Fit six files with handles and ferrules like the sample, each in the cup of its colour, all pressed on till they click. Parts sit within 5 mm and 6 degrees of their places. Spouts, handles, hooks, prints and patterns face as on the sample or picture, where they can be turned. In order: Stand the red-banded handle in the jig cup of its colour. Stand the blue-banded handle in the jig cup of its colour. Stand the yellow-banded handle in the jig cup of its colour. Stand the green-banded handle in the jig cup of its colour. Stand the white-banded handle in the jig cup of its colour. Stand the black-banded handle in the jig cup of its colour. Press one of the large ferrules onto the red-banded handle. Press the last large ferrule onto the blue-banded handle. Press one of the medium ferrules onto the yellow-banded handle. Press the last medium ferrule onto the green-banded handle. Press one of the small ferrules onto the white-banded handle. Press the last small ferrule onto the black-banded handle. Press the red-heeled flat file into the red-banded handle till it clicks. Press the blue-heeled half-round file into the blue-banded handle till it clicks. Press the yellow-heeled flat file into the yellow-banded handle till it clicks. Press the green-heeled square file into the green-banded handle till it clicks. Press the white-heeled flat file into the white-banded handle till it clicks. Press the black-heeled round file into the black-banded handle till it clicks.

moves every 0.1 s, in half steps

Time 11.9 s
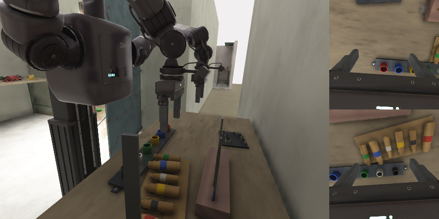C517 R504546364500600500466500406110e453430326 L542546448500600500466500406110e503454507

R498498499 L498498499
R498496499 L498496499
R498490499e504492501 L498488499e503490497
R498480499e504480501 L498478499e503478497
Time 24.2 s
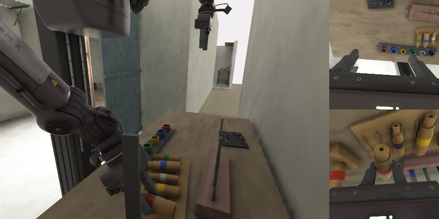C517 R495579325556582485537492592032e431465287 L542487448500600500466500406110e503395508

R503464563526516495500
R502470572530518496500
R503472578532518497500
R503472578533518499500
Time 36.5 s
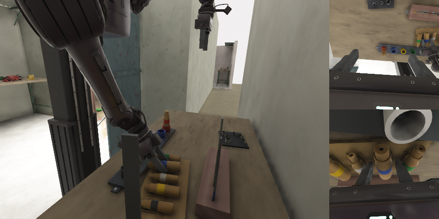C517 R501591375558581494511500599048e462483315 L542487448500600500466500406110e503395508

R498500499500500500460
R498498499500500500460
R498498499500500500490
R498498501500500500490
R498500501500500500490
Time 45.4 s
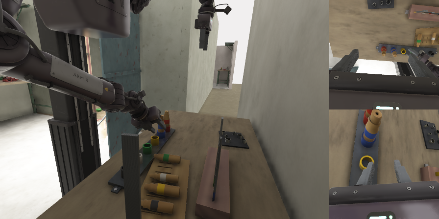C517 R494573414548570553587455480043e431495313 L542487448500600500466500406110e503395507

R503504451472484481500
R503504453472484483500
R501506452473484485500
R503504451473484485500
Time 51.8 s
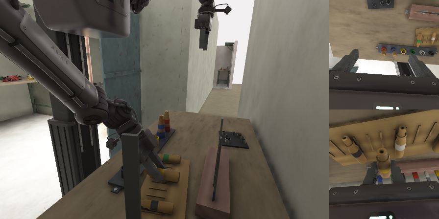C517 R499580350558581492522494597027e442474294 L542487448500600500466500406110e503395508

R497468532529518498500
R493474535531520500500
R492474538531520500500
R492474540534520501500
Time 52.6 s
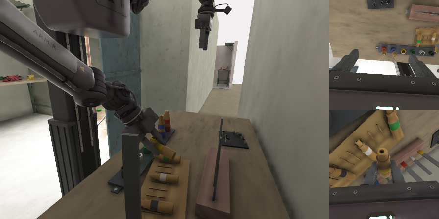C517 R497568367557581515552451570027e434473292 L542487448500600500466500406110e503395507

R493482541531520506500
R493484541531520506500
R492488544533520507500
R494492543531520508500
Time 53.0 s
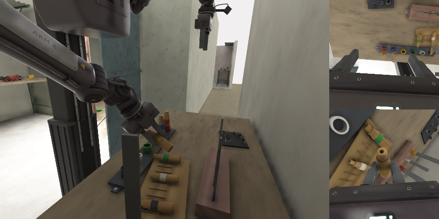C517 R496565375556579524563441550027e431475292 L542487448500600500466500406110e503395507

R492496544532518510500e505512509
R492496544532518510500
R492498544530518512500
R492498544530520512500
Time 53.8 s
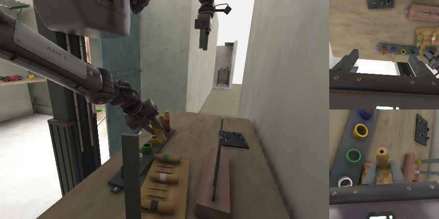C517 R493565395551574545582443501027e431482298 L542487448500600500466500406110e503395507

R492502544530518517500
R492504544530518517500
R490506544530516519500
R491506542528516519500
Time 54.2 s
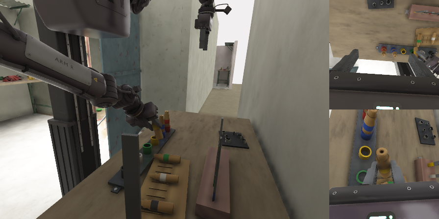C517 R492566405548569555588457477027e430487302 L542487448500600500466500406110e503395507

R491506542528516519500
R491508542527514522500e506518521
R491508542527514522500e508516523
R491510540527514522500
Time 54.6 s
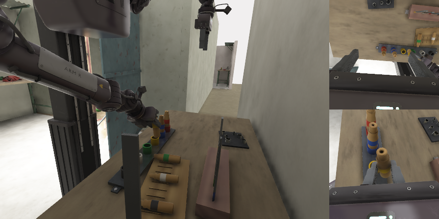C517 R490568416543563564589481458027e431491307 L542487448500600500466500406110e503395507

R491508536525512522500
R492506531520510519500
R494504523514506513500
R496502514508504508500
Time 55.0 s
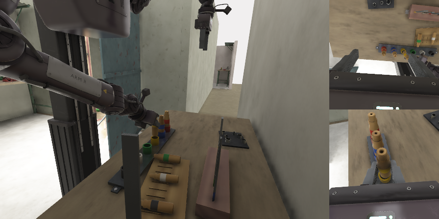C517 R489569422540559570587499451027e430495312 L542487448500600500466500406110e503395507

R497500503505502503500
hold
hold
hold
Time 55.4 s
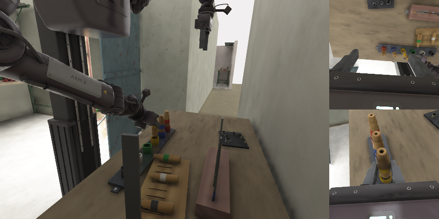C517 R489569422540558571587500451027e430495312 L542487448500600500466500406110e503395507

R498506499
R496512499
R496516499
R498518499
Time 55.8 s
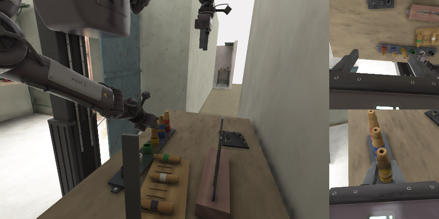C517 R489572422540558571587500451027e430496313 L542487448500600500466500406110e503395507

R498520499
R498524499
R498528499
R498526499
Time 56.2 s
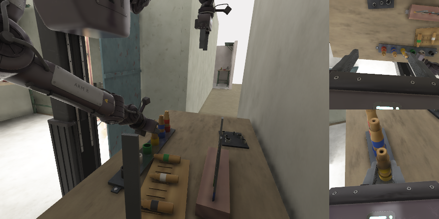C517 R489578422540558571587500451027e430497316 L542487448500600500466500406110e503395507

R498520499
R498514499
hold
hold
R498502499498500501516
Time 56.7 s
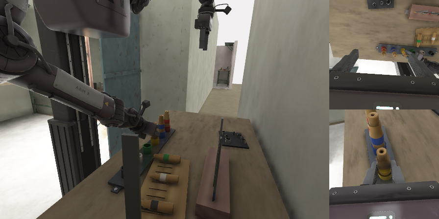C517 R489580422540558571587500451027e430498317 L542487448500600500466500406110e503395507

hold
hold
hold
hold
hold
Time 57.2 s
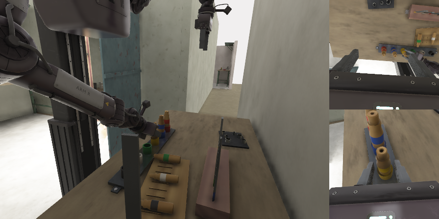C517 R489581422540559570587500451043e430498318 L542487448500600500466500406110e503395507

R497496497
R495486491
R492476486
R488464479499500498500
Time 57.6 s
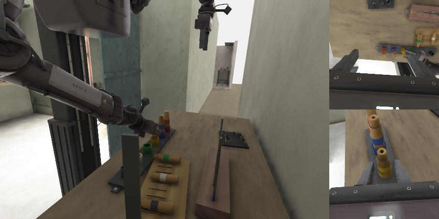C517 R488577420540559570587500451043e429497315 L542487448500600500466500406110e503395507

R486458471496498495500
R490466472489494491500
R495480476484492486500
R503492482480490481500e511490487
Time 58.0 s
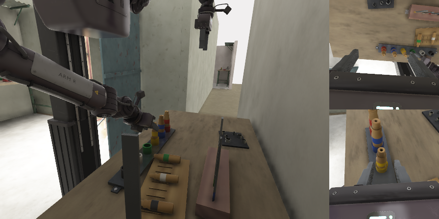C517 R486571415542561567588490454043e427493308 L542487448500600500466500406110e503395507

R508502485475488478500
R508506485473486477500
R508504485471486479500
R508504483471486479500
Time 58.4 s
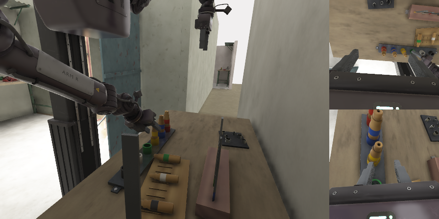C517 R489572412546567558589467468043e430492308 L542487448500600500466500406110e503395507

R508504483471484479500
R508504483472484481500
R508506485470484481500
R510506485470484481500
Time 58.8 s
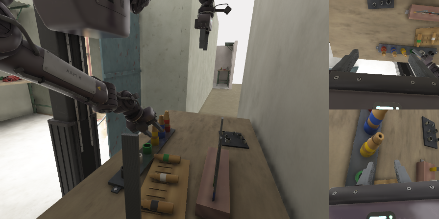C517 R491573408550572547584447491043e433492308 L542487448500600500466500406110e503395507

R508504485470484483500
R508504483469482486500
R508504483469482486500
R508504483469482486500e528496504
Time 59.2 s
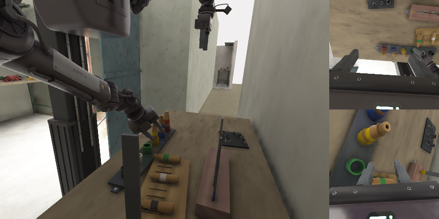C517 R494575404553577537578439516043e437491309 L542487448500600500466500406110e503395507

R508504483470482488500e531496506
R508504483470482488500
R506504484470482488500
R508504483468482490500
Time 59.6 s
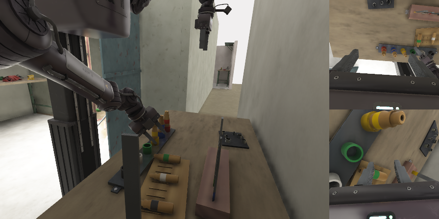C517 R496576401555579526568439541043e443491310 L542487448500600500466500406110e503395507

R508504485469480492500
R508502483469480492500
R506504484467480493500
R508504483467482495500
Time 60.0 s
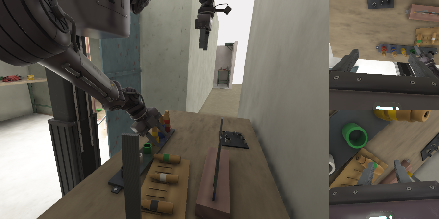C517 R498577398556581516558447562043e449490312 L542487448500600500466500406110e503395507

R508504483469482494500
R506502484468480497500
R506502484468480497500
R508504483468480499500
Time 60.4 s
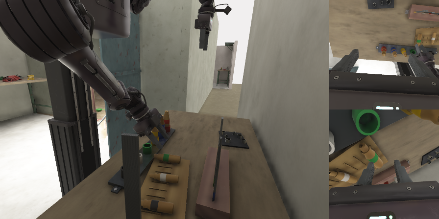C517 R500578394558582503544466583043e456488315 L542487448500600500466500406110e503395507

R508502483468480499500
R506502484467480501500
R506502484468480503500
R506502486471482502500
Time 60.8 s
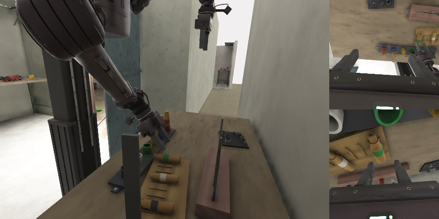C517 R502578390557582492530488595043e460487318 L542487448500600500466500406110e503395508

R504502486475486501500
R501500489482490501500
R500500494490494501500
R499500496496498501500
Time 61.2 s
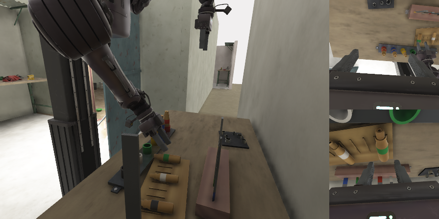C517 R503579389557581486524500597043e463487320 L542487448500600500466500406110e503395508

hold
hold
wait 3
R496500499
hold
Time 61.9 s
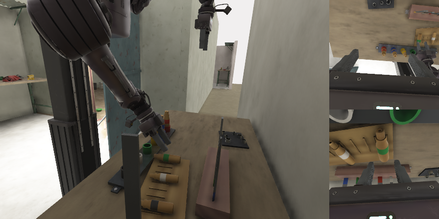C517 R503579389557581486524500597043e462487320 L542487448500600500466500406110e503395507

R498500499
hold
hold
R498510499
R497522497500498500500
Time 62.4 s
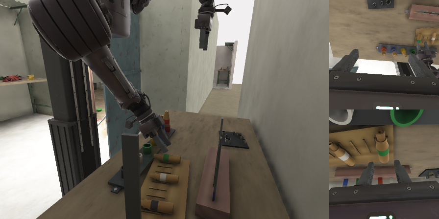C517 R503581388557581486523500597043e462487321 L542487448500600500466500406110e503395507

R497530497
R499534498
R499532498
R498526499
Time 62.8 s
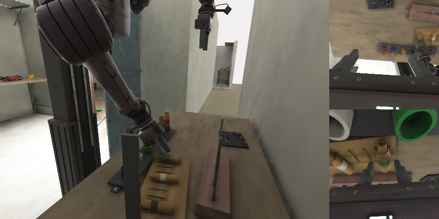C517 R503588388557581486523500597043e462489324 L542487448500600500466500406110e503395507

R496520501
R498516501
R498510499
R497504497
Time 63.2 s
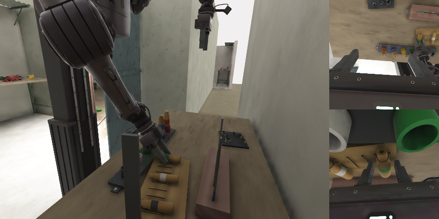C517 R503591388557581486523500597043e462490326 L542487448500600500466500406110e503395507

R498502499
R498500499500500500460
R498498501500500500460
R498498501500500500460
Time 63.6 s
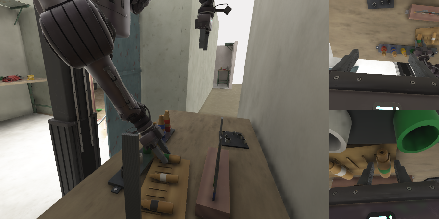C517 R503591388557581486523500597043e462491326 L542487448500600500466500406110e503395507

hold
hold
R498498499500500500469
hold
hold
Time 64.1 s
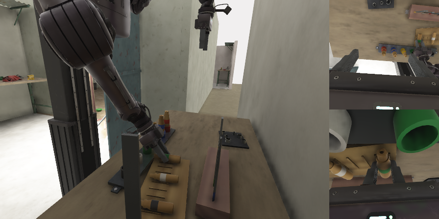C517 R503591388557581486523500597027e461491326 L542487448500600500466500406110e503395507

R498486499
R498472499
R498458499504502499500
R498450501508504498500
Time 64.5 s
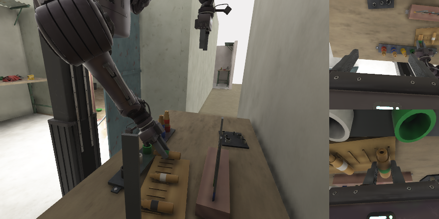C517 R503586388557581487523499597027e462489323 L542487448500600500466500406110e503395507

R496454501513510496500
R495466504522514496500
R491476505529516498500
R491482507531518498500
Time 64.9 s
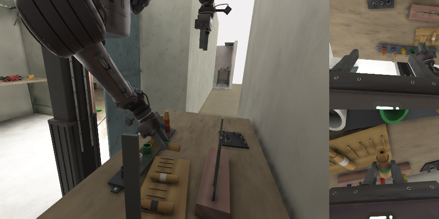C517 R502578389557582494532484593027e460486317 L542487448500600500466500406110e503395508

R491484507533520499500
R491486507533520499500
R491486505532520501500
R491484505532520501500
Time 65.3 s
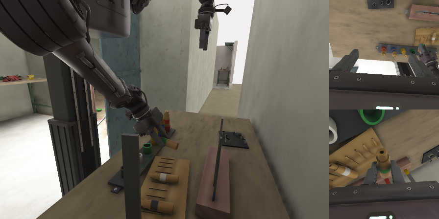C517 R501575391557582505546463580027e455486311 L542487448500600500466500406110e503395508

R490484507532520503500
R491484507532520503500
R490486507533520505500
R489488505533520505500
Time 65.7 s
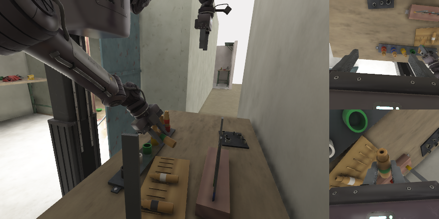C517 R499572392556581517559447561027e447486306 L542487448500600500466500406110e503395508

R487488506531518508500
R487490506531518508500
R486492508531520508500
R486494508532520510500
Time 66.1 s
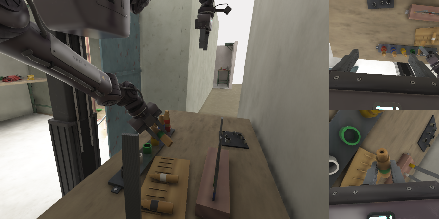C517 R497570394555579528570439537027e440486303 L542487448500600500466500406110e503395508

R484494509532518510500
R482496511530518512500
R484496509530518512500
R482498509530516512500
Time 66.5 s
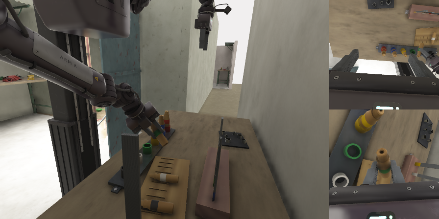C517 R494569396553576537578439515027e434486301 L542487448500600500466500406110e503395507

R480498510531516514500
R482498509530518517500
R482498509530518517500
R484498509530516517500e493496496
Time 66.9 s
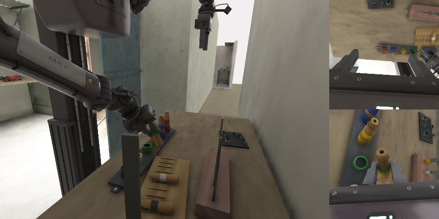C517 R490569398550572549585450487027e429485300 L542487448500600500466500406110e503395507

R482500509528514519500
R482500509528514519500
R482500509528516519500
R484500509528516519500
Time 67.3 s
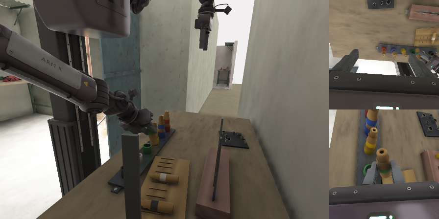C517 R487569400546567559589468468027e427485299 L542487448500600500466500406110e503395507

R482502509527514522500
R484502509527512522500
R485502506524512520500
R487502506519510517500
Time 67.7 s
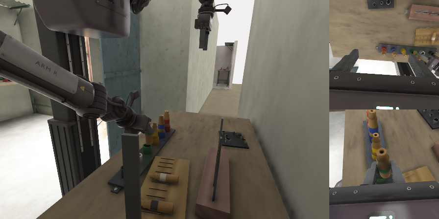C517 R483569402542561567588490454027e424485300 L542487448500600500466500406110e503395507

R491500505514506513500
R492500502508504508500
hold
hold
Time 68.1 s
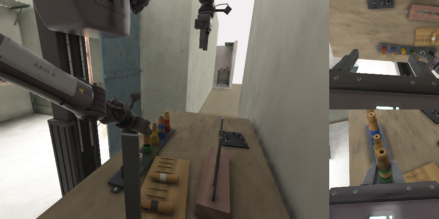C517 R482570403540559570587500451027e424486300 L542487448500600500466500406110e503395507

hold
hold
R498506501
R498512501
R496514501
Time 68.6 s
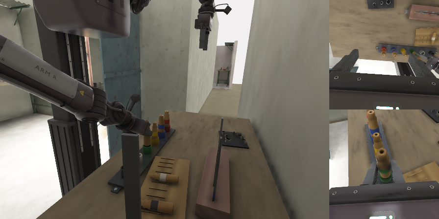C517 R482571403540559570587499451027e424486301 L542487448500600500466500406110e503395507

R498516501
R498520501
R498524501
R498528499
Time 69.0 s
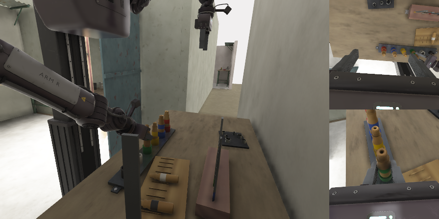C517 R482576403540559570587499451027e424488303 L542487448500600500466500406110e503395507

R498526499
R498520499
R498512501
hold
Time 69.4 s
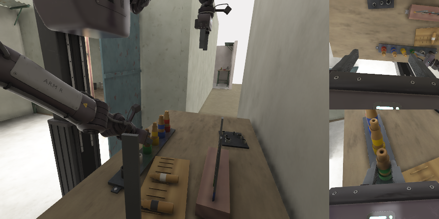C517 R482580404540559570587499451027e425490305 L542487448500600500466500406110e503395507

R498502499
hold
hold
R497502497500500500516
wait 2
